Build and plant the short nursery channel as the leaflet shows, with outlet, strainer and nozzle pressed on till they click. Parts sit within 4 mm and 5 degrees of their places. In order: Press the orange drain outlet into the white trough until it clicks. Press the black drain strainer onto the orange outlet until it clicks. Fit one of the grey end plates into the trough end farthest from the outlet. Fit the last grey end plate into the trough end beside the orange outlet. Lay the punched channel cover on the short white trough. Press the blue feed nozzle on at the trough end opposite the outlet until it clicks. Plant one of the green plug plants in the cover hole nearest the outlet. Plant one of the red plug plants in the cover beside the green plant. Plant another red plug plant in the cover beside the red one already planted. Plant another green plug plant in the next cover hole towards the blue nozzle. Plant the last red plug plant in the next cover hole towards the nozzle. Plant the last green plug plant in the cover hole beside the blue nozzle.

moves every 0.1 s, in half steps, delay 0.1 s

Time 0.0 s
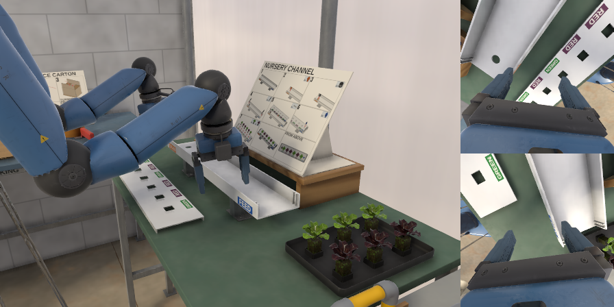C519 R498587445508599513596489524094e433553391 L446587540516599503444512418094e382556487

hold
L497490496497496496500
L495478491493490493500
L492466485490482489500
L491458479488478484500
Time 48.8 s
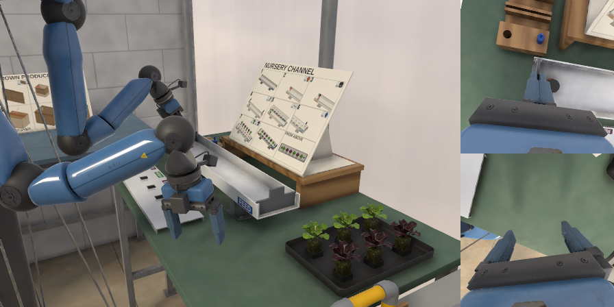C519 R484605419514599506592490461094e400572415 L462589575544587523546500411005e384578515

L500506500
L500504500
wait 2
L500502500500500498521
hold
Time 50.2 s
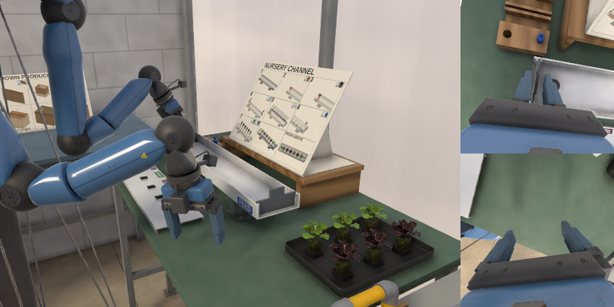C519 R484605419514599506592489461094e400572415 L462586575545586523545500411026e386578517

L492442525503514492500
L489450536504522487500
L486458540506526485500
L487466538504524485500
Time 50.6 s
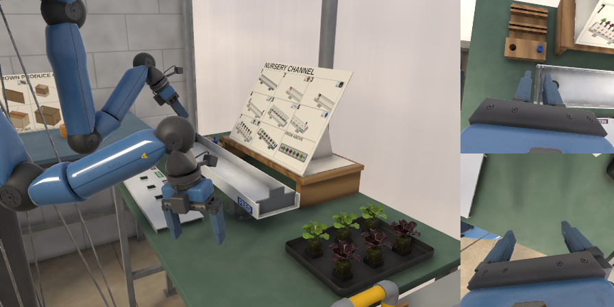C519 R484605419514599506592490461094e400572415 L460574581554582519533500406026e392578523

L490476530502518488500
L493484519503512492500
L495490511501506496500
hold
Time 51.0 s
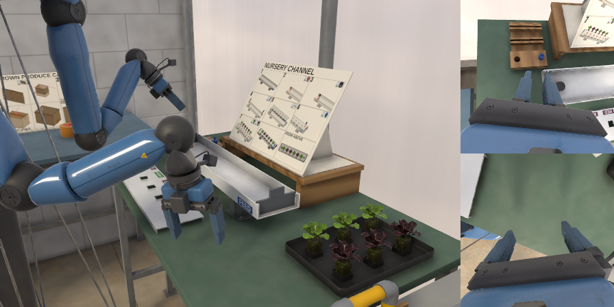C519 R484605419514599506592489461094e400572415 L458569587563577513521500402026e394578527

hold
hold
R500496500 L500496500
R500486500e500486500 L500486500e500486500
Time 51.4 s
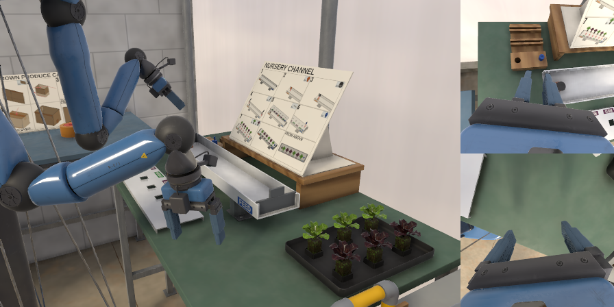C519 R484605419514599506592490461094e400572415 L458569587563576513521500402026e394578527

R500470500e500470500 L500472500e500470498
R500456500e500460500 L498458500e500460502
R498448500e502458500 L498448500e503458508
R498450500e502458500 L498448500e503458508
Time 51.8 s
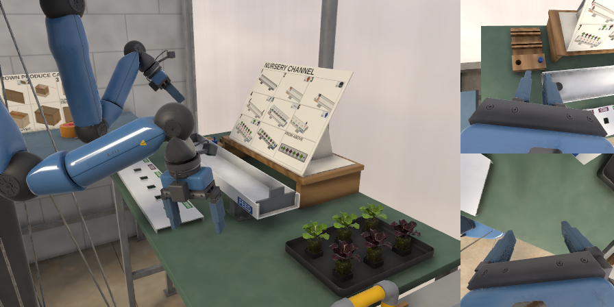C519 R484596419514599506592489461094e400564415 L458560587563576513521500402026e394570528

R500458500e500460500 L500460500e500460500
R500462500e500460500 L500462500e500460498
R500462500e500460500 L500462500e500460498
R500460500e500460500 L500460500e500460500
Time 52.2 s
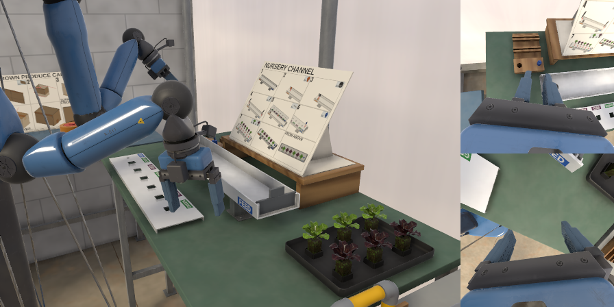C519 R484587419514599506592489461094e400555415 L458551588563576513521500402026e394561529

R500460500e500460500 L500462500e500460498
R500468500e498460500 L500468500e497460492
R500484500e496472501 L500482500e494472489
hold
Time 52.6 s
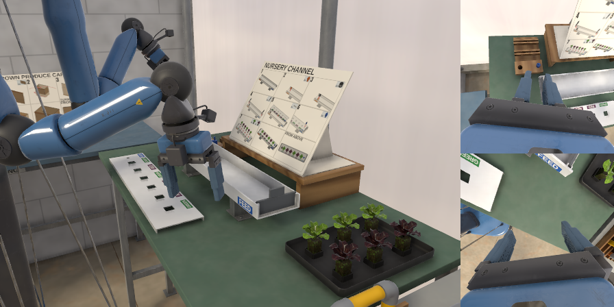C519 R484580419514599506592489461094e400546415 L458544588563576513521499402026e394553527

hold
R500498500 L500498500
hold
hold
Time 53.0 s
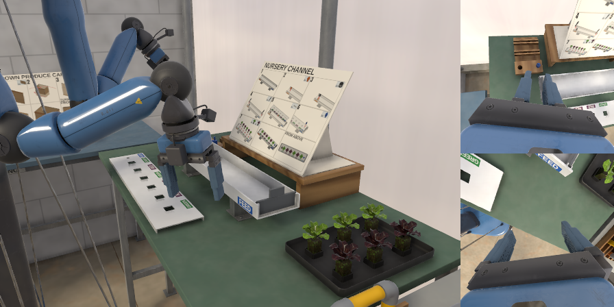C519 R484581419514599506592490461094e400547415 L458544587563576513521500402026e394553527

B500500505
B500500519
B500499536
B500498550
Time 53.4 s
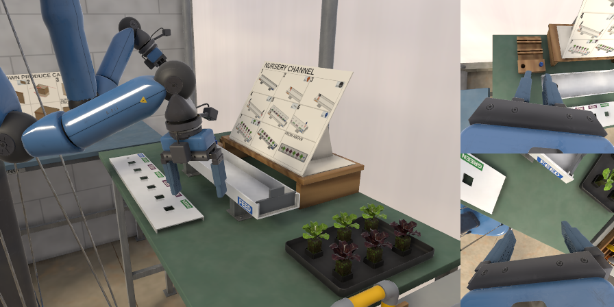C519 R487581426513599507594490466094e403547418 L452544593562576517527500404026e390553529

B499498559
B499499562
B500499558
B500499549
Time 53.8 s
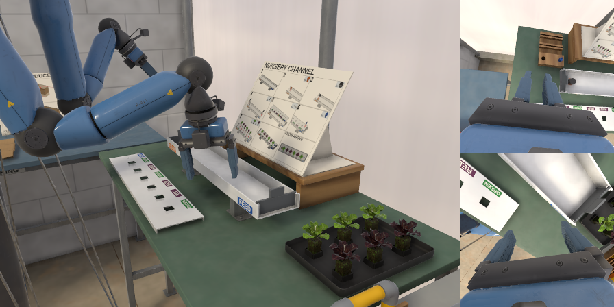C519 R493580450512599509598489484094e412547426 L427544607558576528544499410026e379553533

B500499534
B500499517
hold
hold
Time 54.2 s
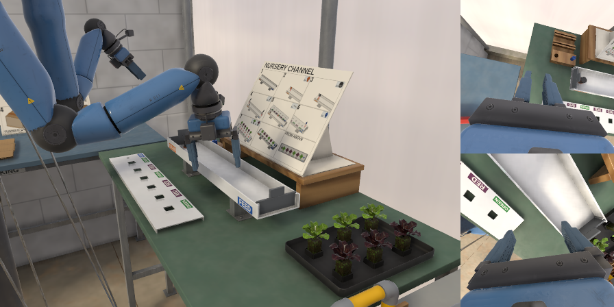C519 R494580459511599510599490491094e415547429 L418544611556576532550499413026e375553534

hold
hold
hold
R491502509496486501472
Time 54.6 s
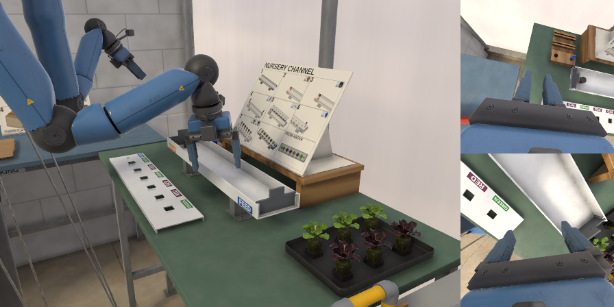C519 R494580459511599510599489491094e415547429 L419544611556576532549500413026e375553534

R483504519494468501500
R476504528490454501500
R473506534488446500500
R469506539488442498500
